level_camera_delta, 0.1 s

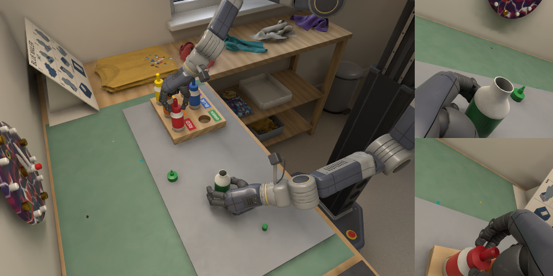R -113 594 734, -2 100 0, -99 -2 -11, 29, tips 16 25 124, 24 69 125, 6 68 125, -10 43 56, -22 42 51. L 26 677 469, -52 50 69, 80 0 60, 47, tips 15 -15 125, 24 -77 125, 7 -77 125, -10 -40 66, -21 -39 59. Base. Camera 731, -1 71 70, 100 1 0

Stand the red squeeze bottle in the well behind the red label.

R500501500500500500508t500495500i500505500m500506500r500499502l500499501 L499500501500500500492t500496500i500505500m500505500r500500500l499499499 B500500500
